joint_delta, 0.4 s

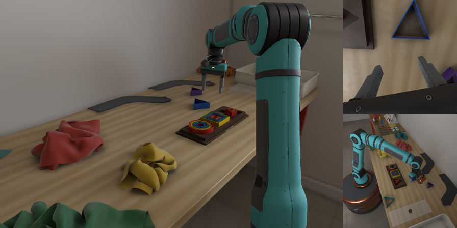R joints 65 16 89 0 75 29, 375 -681 76, 0 0 -100, 100 -7 0, 69. Camera 161 527 462, 29 -87 -39, -94 -33 3

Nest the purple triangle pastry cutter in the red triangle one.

R480607350502539413500
